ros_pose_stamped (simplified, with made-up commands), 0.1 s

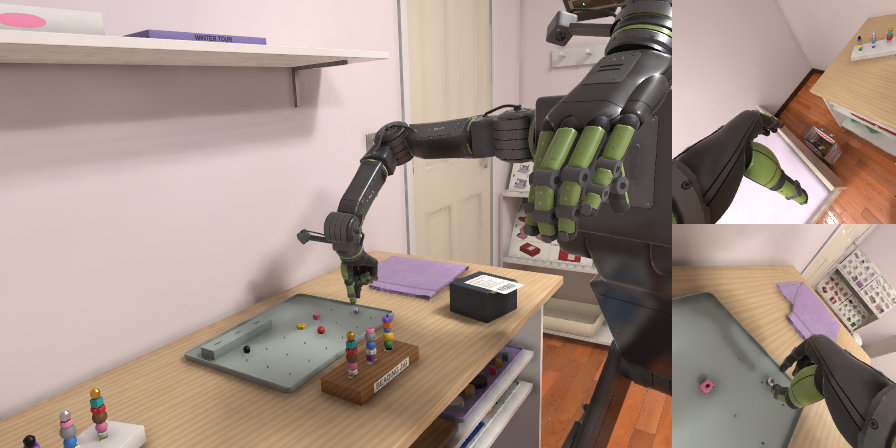R 277 -512 55, 0 0 -100, -79 -61 -1, 11, tips 15 28 125, 15 65 126, 7 44 74, -10 40 66, -22 39 60. L 509 227 403, 0 0 -100, -100 0 0, 96, tips 15 12 123, 21 -106 124, 4 -106 125, -13 -107 122, -28 -104 102. Base. Camera 933 502 511, -51 -83 -22, -84 53 -7
right_pose: {position: {x: 0.2766, y: -0.5116, z: 0.0549}, orientation: {x: -0.898, y: 0.439, z: -0.001, w: 0.002}}
right_gripper: {position: 0.0115}
right_thumb: {thumb_x: 0.0148, thumb_y: 0.0279, thumb_z: 0.1246}
right_index: {index_x: 0.0155, index_y: 0.0649, index_z: 0.1259}
right_middle: {middle_x: 0.0066, middle_y: 0.0440, middle_z: 0.0740}
right_ring: {ring_x: -0.0101, ring_y: 0.0399, ring_z: 0.0661}
right_little: {little_x: -0.0217, little_y: 0.0387, little_z: 0.0598}
left_pose: {position: {x: 0.5094, y: 0.2270, z: 0.4028}, orientation: {x: 0.707, y: -0.707, z: -0.001, w: 0.001}}
left_gripper: {position: 0.0960}
left_thumb: {thumb_x: 0.0150, thumb_y: 0.0120, thumb_z: 0.1231}
left_index: {index_x: 0.0211, index_y: -0.1056, index_z: 0.1242}
left_middle: {middle_x: 0.0040, middle_y: -0.1062, middle_z: 0.1253}
left_ring: {ring_x: -0.0126, ring_y: -0.1069, ring_z: 0.1215}
left_little: {little_x: -0.0282, little_y: -0.1044, little_z: 0.1022}
base: {forward: 0.0000, left: 0.0000, turn_left: 0.000}

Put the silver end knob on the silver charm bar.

right_pose: {position: {x: 0.2769, y: -0.5111, z: 0.0548}, orientation: {x: -0.898, y: 0.441, z: -0.002, w: 0.001}}
right_gripper: {position: 0.0117}
right_thumb: {thumb_x: 0.0151, thumb_y: 0.0282, thumb_z: 0.1246}
right_index: {index_x: 0.0154, index_y: 0.0651, index_z: 0.1259}
right_middle: {middle_x: 0.0066, middle_y: 0.0436, middle_z: 0.0731}
right_ring: {ring_x: -0.0101, ring_y: 0.0399, ring_z: 0.0660}
right_little: {little_x: -0.0214, little_y: 0.0386, little_z: 0.0598}
left_pose: {position: {x: 0.5092, y: 0.2270, z: 0.4029}, orientation: {x: 0.707, y: -0.707, z: 0.000, w: 0.000}}
